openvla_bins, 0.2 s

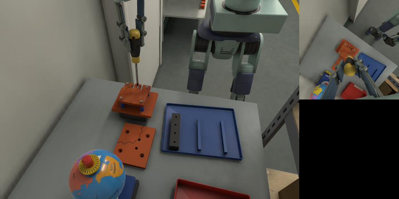R -45 -163 542, 2 66 75, 81 -45 38, 32. Base. Camera 589, -3 -66 -75

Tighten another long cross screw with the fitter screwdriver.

118 132 123 126 79 73 43 128 128 128
